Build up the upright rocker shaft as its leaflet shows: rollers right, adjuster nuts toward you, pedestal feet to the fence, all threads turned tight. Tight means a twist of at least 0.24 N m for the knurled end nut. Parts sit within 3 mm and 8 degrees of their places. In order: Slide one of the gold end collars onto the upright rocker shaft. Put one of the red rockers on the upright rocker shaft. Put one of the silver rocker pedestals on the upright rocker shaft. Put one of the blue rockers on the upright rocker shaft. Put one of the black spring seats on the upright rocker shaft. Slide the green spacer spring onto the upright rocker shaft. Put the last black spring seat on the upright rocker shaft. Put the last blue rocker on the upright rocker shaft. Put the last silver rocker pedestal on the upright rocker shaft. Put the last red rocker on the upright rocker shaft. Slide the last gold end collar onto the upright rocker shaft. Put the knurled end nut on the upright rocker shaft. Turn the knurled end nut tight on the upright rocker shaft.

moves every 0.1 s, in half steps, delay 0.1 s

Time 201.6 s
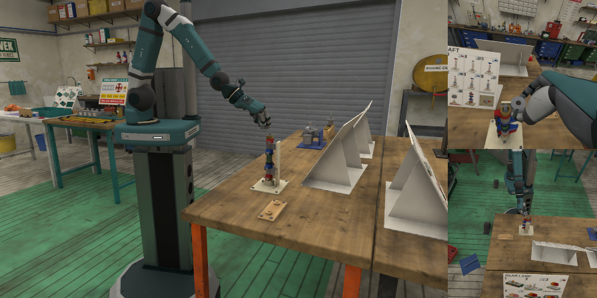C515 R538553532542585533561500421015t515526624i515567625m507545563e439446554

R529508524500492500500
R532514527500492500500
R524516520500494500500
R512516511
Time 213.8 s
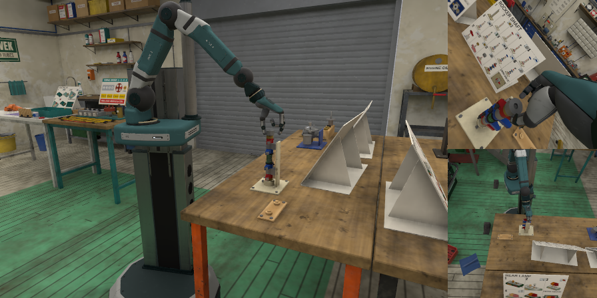C515 R548561536500600500598500479026t511517624i515572625m507543574e453451553

R511500521500496500500t507508500
R518500517500496500500t506510500
R515500514t505512499
R478500515500498500500t502513499
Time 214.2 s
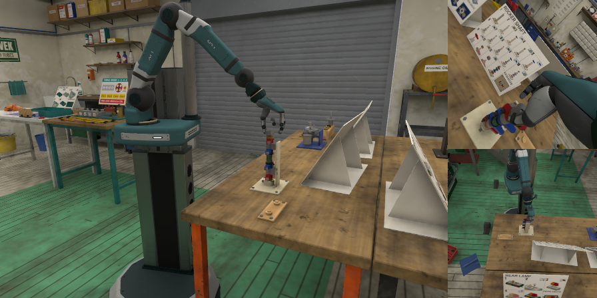C515 R549561540500600500598500482026t518517625i515572625m507543574e454452554

R438500516
R447498507t498504499
R483498494500502500500t497496500
R505502481500504502500t497494501
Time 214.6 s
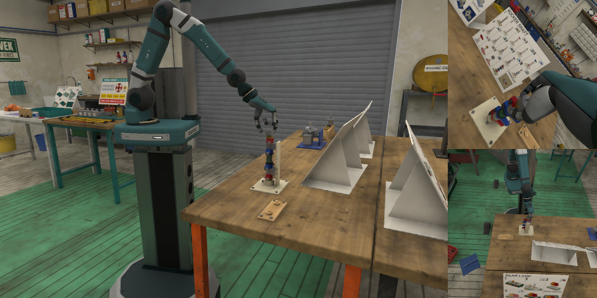C515 R542560542500600500598500482018t518528624i515578626m507543574e448449555

R504502474500506500500i500493500
R495500472500506500500t499497500
R486500474500506500500i500492499
R481500479i500490499
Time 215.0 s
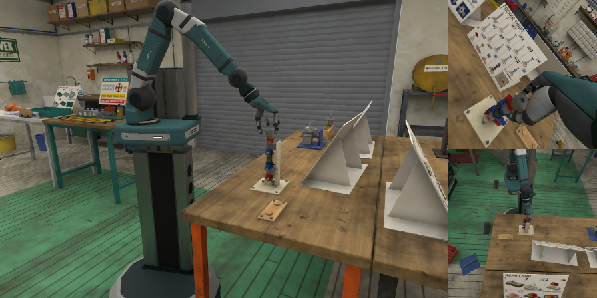C515 R543561538500600500598500479024t516522624i515578626m507543574e449449554

R484500484500504502500i500489498
R520500484i501487498
R559502486i502487498
R551502494500500500500i502491499
